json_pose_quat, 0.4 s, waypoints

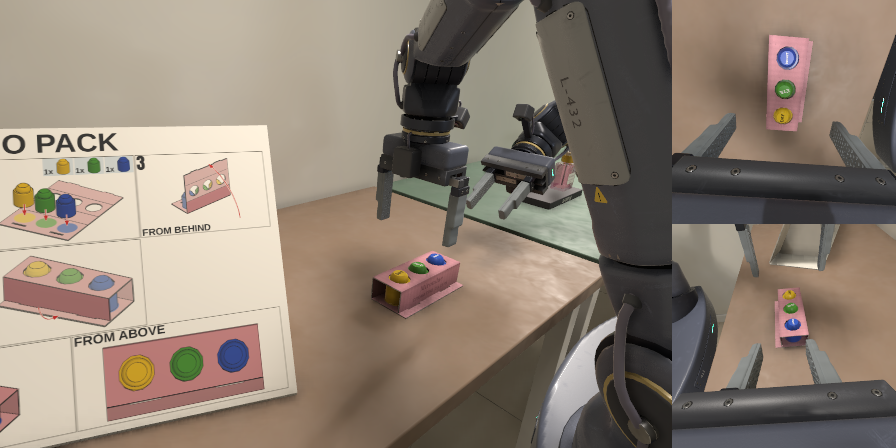R 369 -153 116, 9 85 -52, 99 -10 0, 50. L 403 22 122, 0 0 -100, -99 11 0, 110. Base. Camera 103 547 356, 60 -70 -38, -75 -66 4
{"right": {"position": [0.369, -0.153, 0.116], "rotation": [0.330, -0.647, -0.582, -0.365], "gripper": 0.050}, "left": {"position": [0.403, 0.022, 0.122], "rotation": [0.001, -0.668, 0.745, 0.000], "gripper": 0.110}, "base": [0.000, 0.000, 0.000]}

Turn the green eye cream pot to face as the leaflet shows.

{"left": {"position": [0.403, 0.011, 0.096], "rotation": [0.000, -0.668, 0.744, 0.002], "gripper": 0.070}}
